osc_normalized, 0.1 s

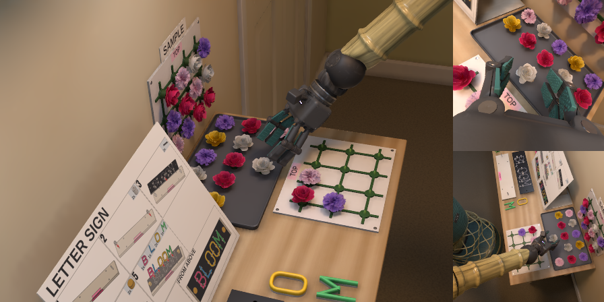R 790 -46 72, 39 58 -71, 83 -56 0, 66. Base. Camera 110 869 963, 52 -58 -62, -77 -64 -5

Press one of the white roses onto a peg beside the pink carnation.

[0.029, 0.033, -0.047, 0.000, 0.000, 0.000, -0.19, 0.000, 0.000, 0.000]
